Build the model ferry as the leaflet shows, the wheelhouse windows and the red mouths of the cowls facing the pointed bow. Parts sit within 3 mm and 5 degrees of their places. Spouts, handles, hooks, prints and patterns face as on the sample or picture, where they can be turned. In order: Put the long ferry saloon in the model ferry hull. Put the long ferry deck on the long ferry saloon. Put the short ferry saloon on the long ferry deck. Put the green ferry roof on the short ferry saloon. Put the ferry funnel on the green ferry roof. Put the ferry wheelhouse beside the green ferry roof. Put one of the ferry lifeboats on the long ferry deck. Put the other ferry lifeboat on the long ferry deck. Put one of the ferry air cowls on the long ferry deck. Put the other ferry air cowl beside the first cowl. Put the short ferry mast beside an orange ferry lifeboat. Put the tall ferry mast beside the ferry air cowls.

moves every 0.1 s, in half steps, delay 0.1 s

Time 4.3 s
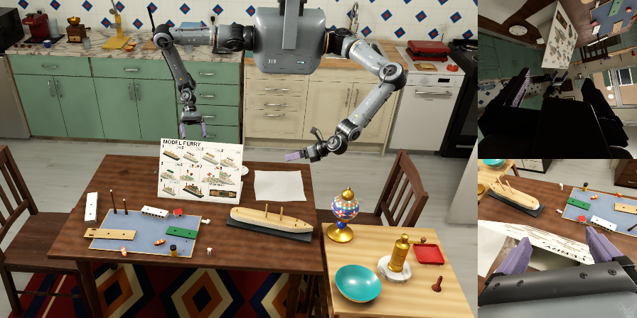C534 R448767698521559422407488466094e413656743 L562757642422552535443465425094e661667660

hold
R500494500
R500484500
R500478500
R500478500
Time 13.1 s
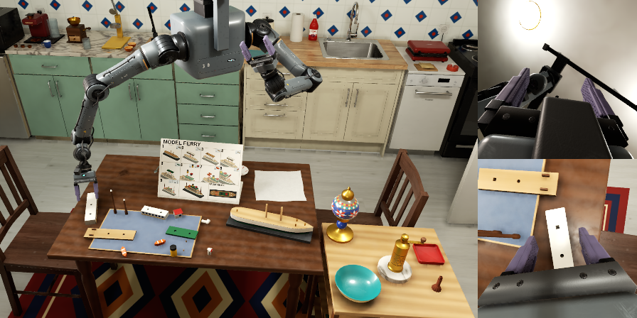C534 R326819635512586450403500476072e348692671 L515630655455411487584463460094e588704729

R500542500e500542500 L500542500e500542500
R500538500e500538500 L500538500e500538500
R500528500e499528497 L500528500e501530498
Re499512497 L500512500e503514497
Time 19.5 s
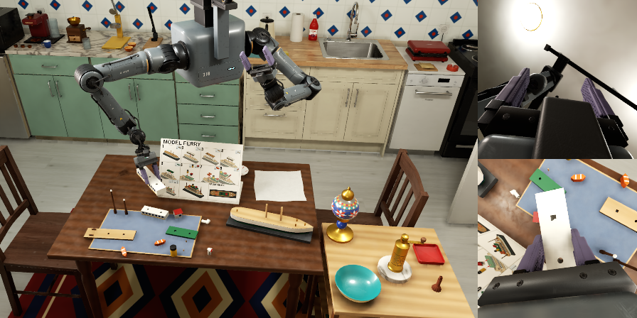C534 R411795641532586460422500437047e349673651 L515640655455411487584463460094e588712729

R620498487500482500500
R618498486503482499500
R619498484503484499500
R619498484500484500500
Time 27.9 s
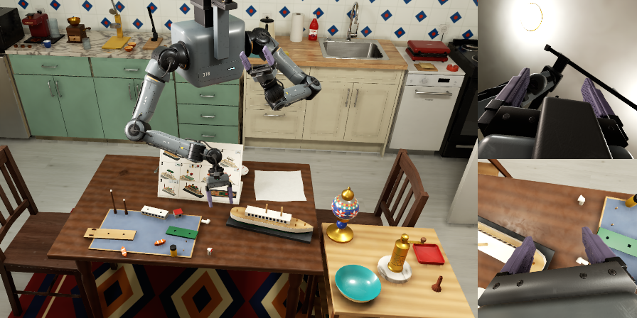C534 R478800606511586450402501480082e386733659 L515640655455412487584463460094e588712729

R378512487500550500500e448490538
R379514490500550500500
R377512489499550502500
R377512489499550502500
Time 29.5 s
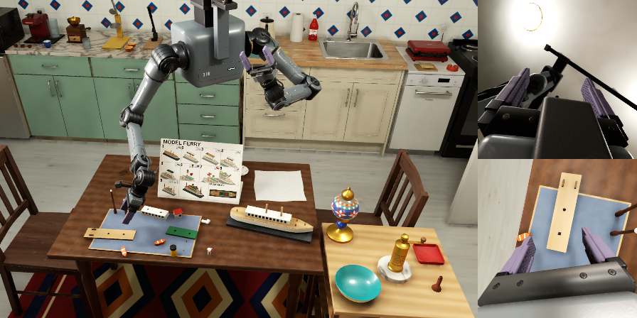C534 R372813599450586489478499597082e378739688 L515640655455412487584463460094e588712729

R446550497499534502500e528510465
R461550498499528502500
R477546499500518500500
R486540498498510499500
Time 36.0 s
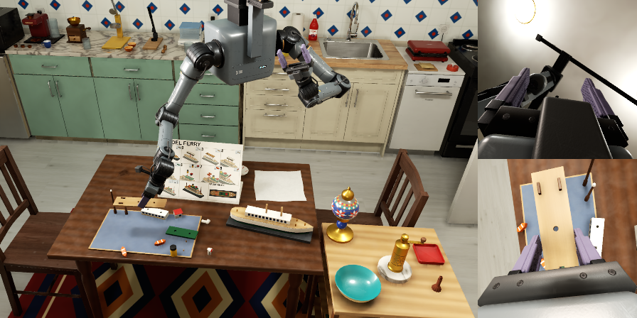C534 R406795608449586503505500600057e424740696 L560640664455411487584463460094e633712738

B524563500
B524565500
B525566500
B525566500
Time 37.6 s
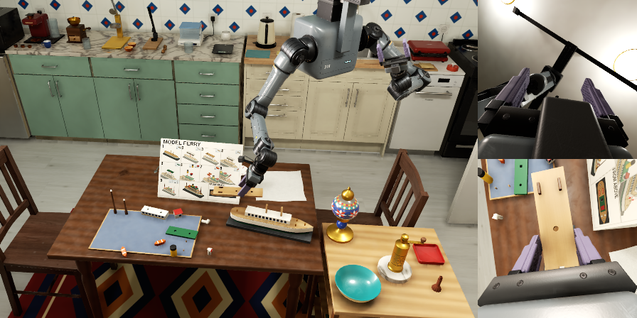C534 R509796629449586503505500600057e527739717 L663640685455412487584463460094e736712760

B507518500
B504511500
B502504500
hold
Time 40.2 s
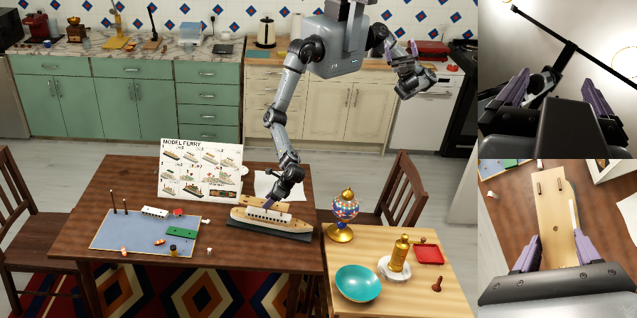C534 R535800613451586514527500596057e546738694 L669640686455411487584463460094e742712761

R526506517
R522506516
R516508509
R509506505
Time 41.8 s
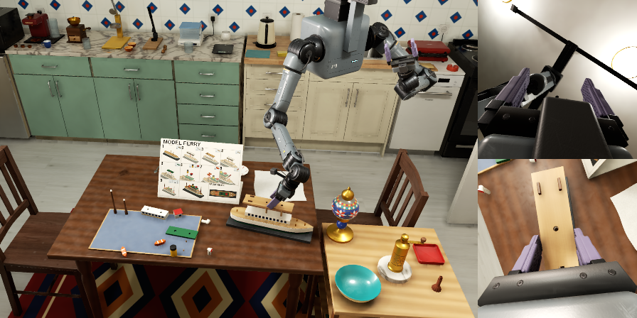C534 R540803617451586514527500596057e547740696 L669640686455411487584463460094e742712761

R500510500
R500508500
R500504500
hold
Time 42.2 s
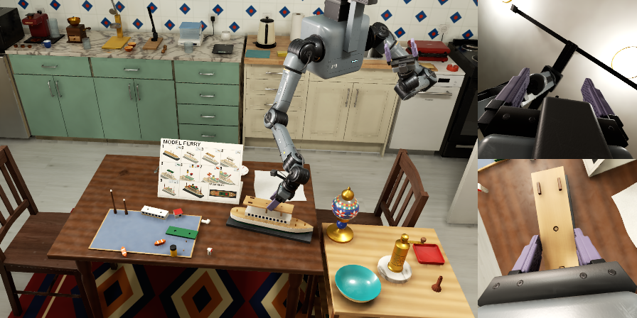C534 R540805617451586514527500596057e547740695 L669640686455411487584463460094e742712761

hold
R500512500
R500526500
R500534500
R500536500
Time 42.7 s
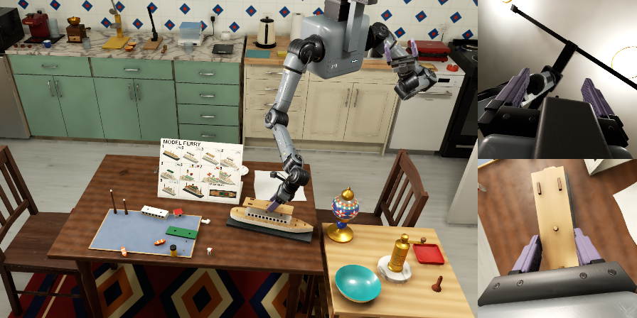C534 R540809617451586514527500596057e548740695 L669640686455411487584463460094e742712761

R500532500
R500526500
R500518500
R500512500
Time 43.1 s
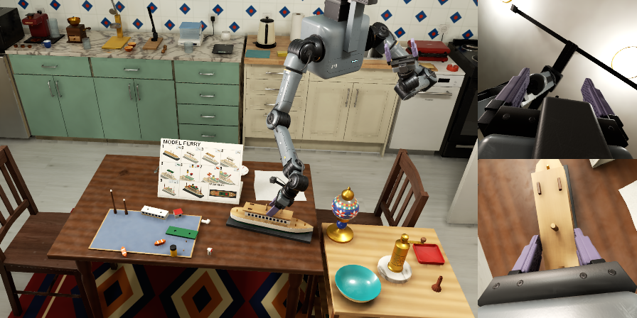C534 R540816617451586514527500596057e550740693 L669640686455411487584463460094e742712761

hold
hold
hold
R500502500500500500513
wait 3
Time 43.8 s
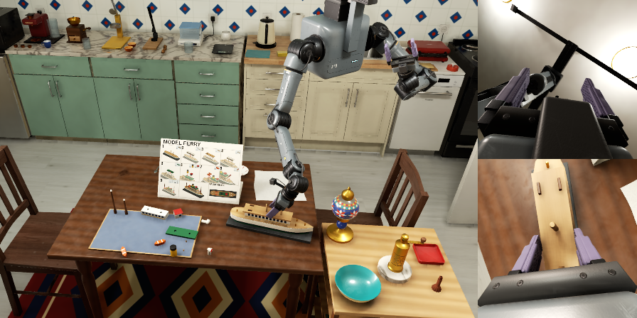C534 R540816617451586514527500596057e551740693 L669640686455411487584463460094e742712761

hold
hold
hold
hold
R500480500
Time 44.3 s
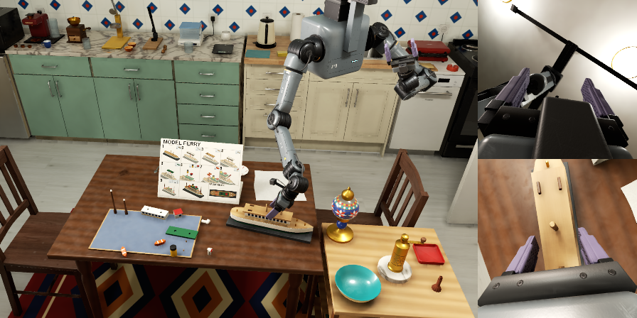C534 R540817617451586514527500596070e551740693 L669640686455411487584463460094e742712761

R500460500
R500446500
R500438500
R500442500
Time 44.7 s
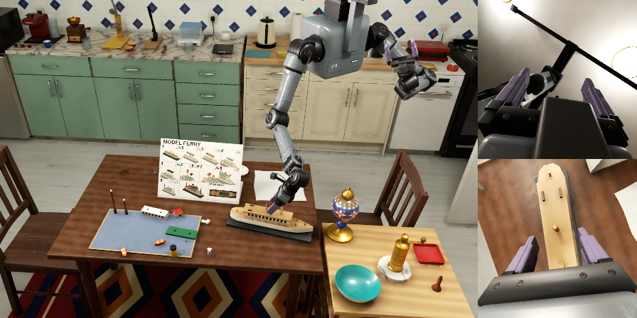C534 R540805617451586514527500596070e547740696 L669640686455412487584463460094e742712761

R500452500
R500468500
R500480500
R500490500
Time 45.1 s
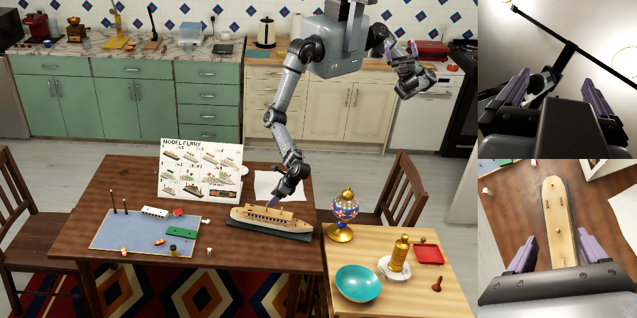C534 R540798617451586514527500596070e546739696 L669640686455412487584463460094e742712761

hold
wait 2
B499496500
B496490500
B494484500
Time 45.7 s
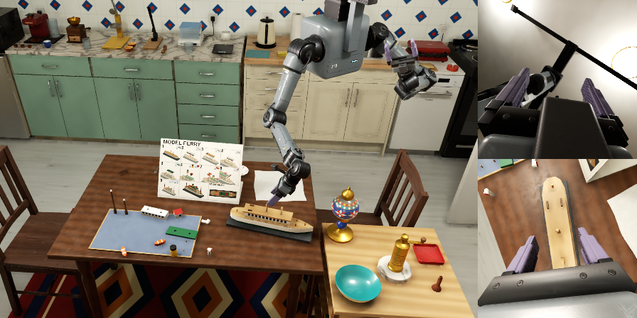C534 R539797616451586514527500596070e544739696 L667640686455412487584463460094e740712760

B492477500
B489471500
B487465500
B485459500
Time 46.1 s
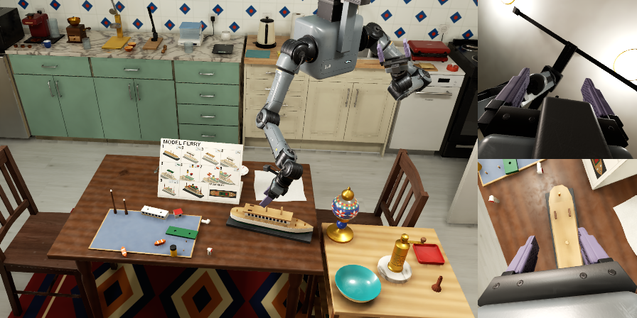C534 R526797614451586514527500596070e531739693 L654640683455412487584463460094e727712757

B483454501
B481450501
B480446500
B479442500
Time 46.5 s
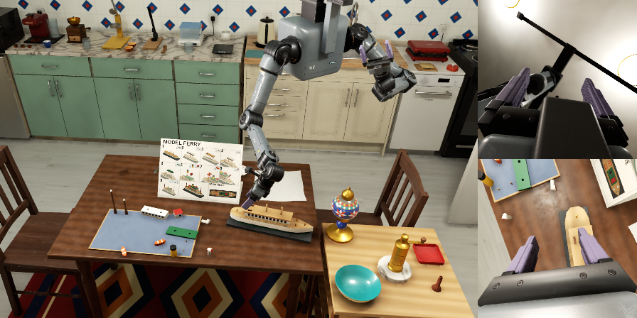C534 R503797609451586514527500596070e508739688 L631640679455412487584463460094e704712753

B478439501
B477437501
B476435500
B475434500
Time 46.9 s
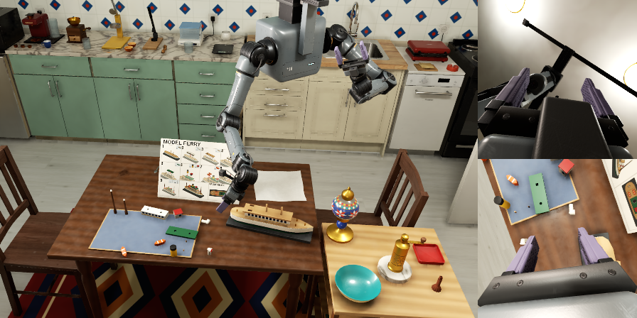C534 R478797603451586514526500596070e479739682 L606640673455412487584463461094e675712747

B475433500
B476434501
B477435501
B477437500
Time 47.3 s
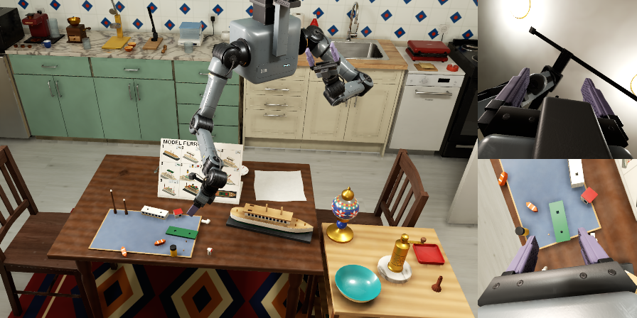C534 R443797596450586514526500596070e448739675 L571640666455411487584463461094e644712740

B477439500
B479442501
B480446501
B481450500
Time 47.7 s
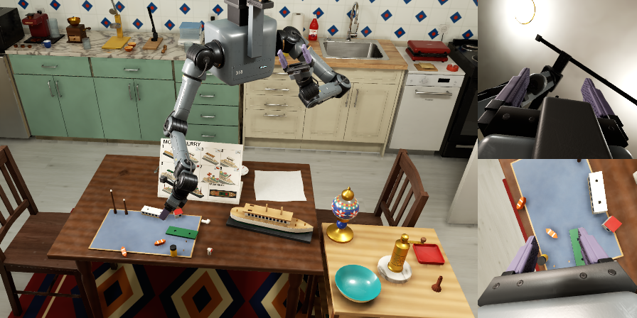C534 R416797589450586514526500597070e421739669 L544640660456411487584464461094e617712735

B483454500
B485459500
B487465500
B490471500
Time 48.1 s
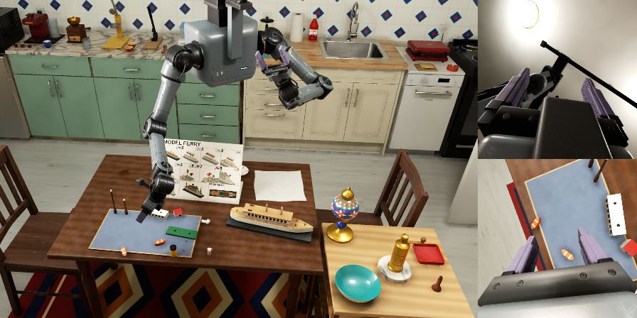C534 R399797586450586514526500596070e402739665 L527640656456411487584464461094e598712731

B491478500
B492486500
B494492500
hold
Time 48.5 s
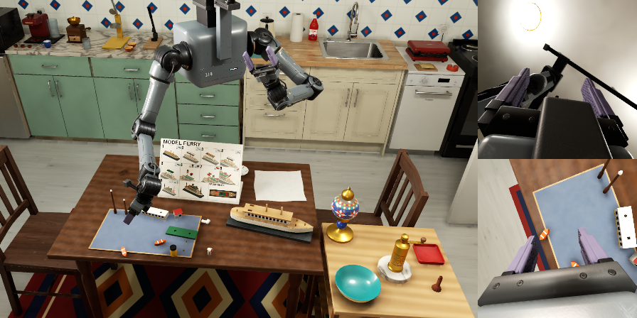C534 R389797585451586514526500596070e394739664 L517640655456411487584464461094e590712730

hold
hold
hold
hold
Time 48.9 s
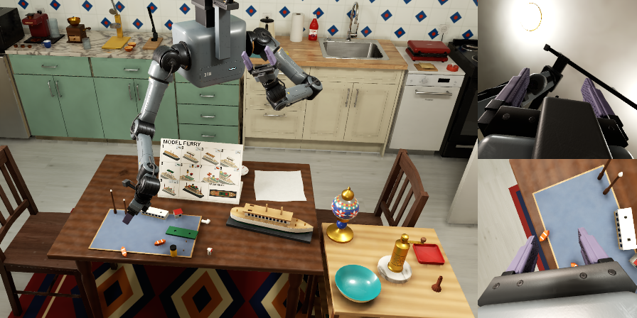C534 R389797585451586514526500597070e394739664 L517640655455411487584463461094e590712730

hold
hold
R502504513500494500494
R506508527500486500500
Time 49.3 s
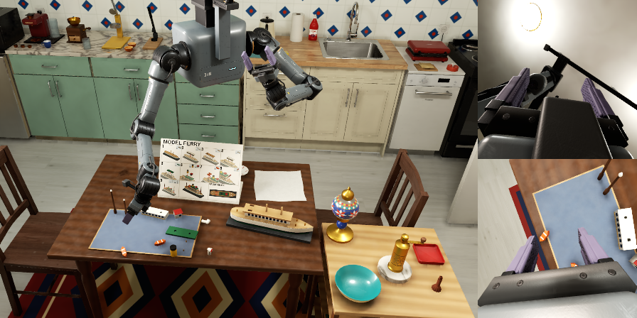C534 R389797585450586513524500597070e393740665 L517640655455411487584463461094e590712730

R506510533501474498500
R506510527499464496500
R505508525499456496500
R506508525499450496500
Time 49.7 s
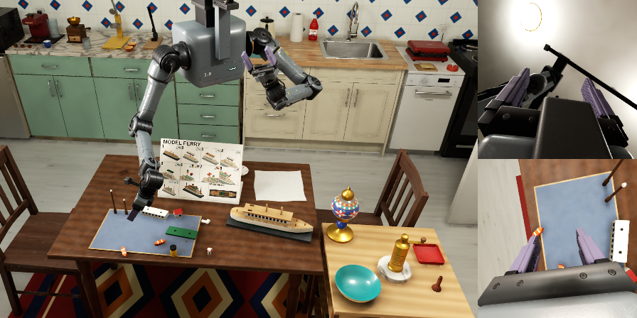C534 R391799592451587500499500600064e388741677 L517640655455412487584463461094e590712730

R506510525501448496500
R507510523501450498500
R508508521501450496500
R509508524501448496500
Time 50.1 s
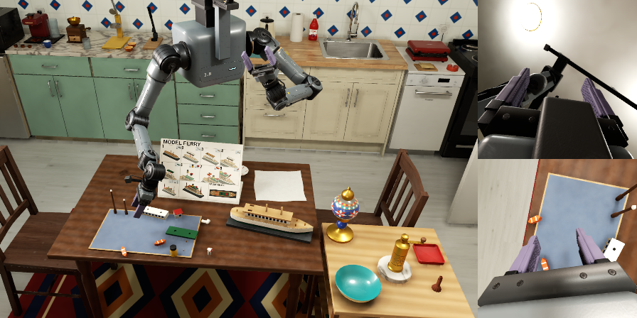C534 R392801597457588482460499592064e381740690 L517640655455412487584463461094e590712730

R508508526501448496500
R508508526503450497500
R510510527503450497500
R512510527503448497500
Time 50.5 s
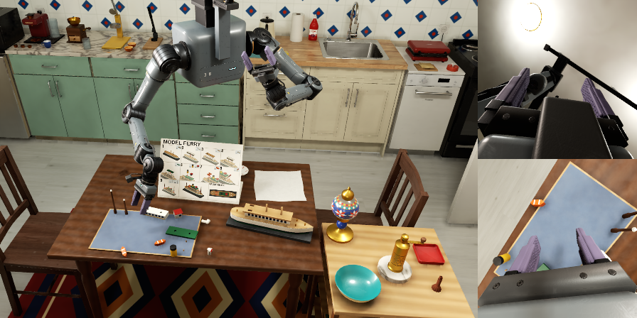C534 R395804604471590467424499565064e375736700 L517640655455412487584463461094e590712730

R510508528503450497500e472476539
R510508528503450497500e470472532
R512510527503450497500e463468522
R510512527503450499500e460464514
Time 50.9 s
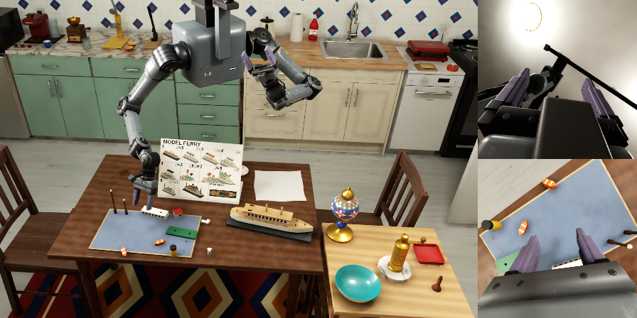C534 R397805609485591461407500536064e367730707 L517640655455412487584463461094e590712730

R510512528503448499500e460462508
R511512531504448499500e461460502
R510512528504450499500e465462497
R510514527504450499500e467464491
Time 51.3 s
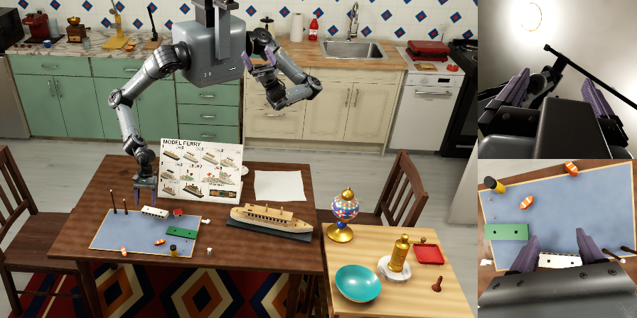C534 R399808616501592461400499497064e359721708 L517640655455412487584463461094e590712730

R510516528504450499500e468466488
R509518530504448499500e472468482
R510520528504448501500e475470479
R508520526504450501500e479474474
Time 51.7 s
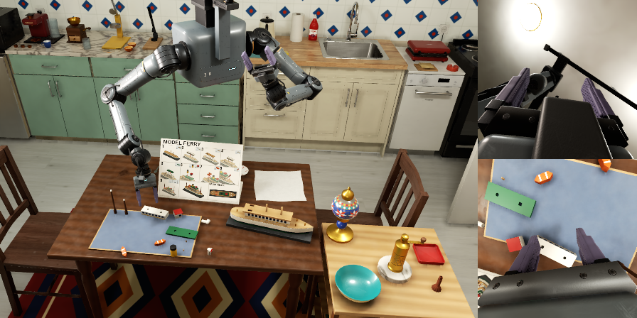C534 R401812622515593467409500458064e353714704 L517640655455412487584463461094e590712730

R506520527504450501500e482478471
R506522525504448501500e485480468
R507524523501450503500
R506522521501452503500
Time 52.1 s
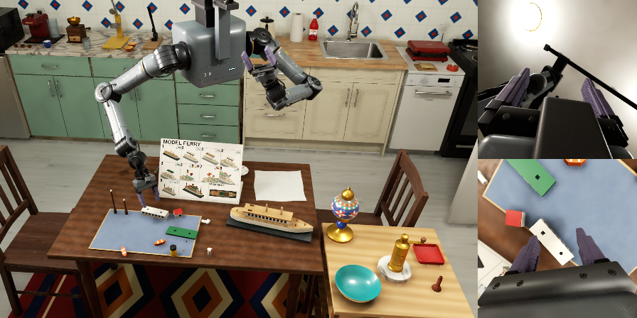C534 R403817629525594478435499424064e350710697 L517640655455411487584463461094e590712730

R505522518504456501500
R504520514503462503500
R504520514501466503500
R504522514502470501500
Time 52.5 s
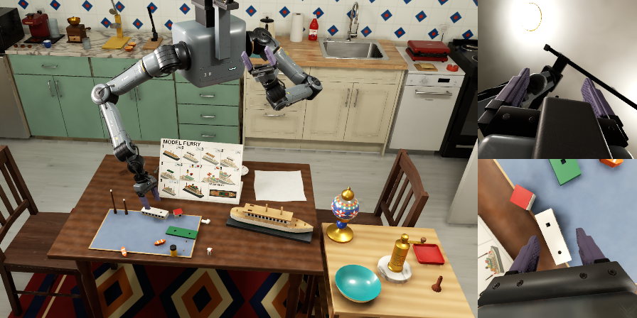C534 R404822632529595487460500408064e349708689 L517640655455411487584463461094e590712730

R500524513502476501500
R501524509499482502500
R502522507499490502500
R501518504e510516503
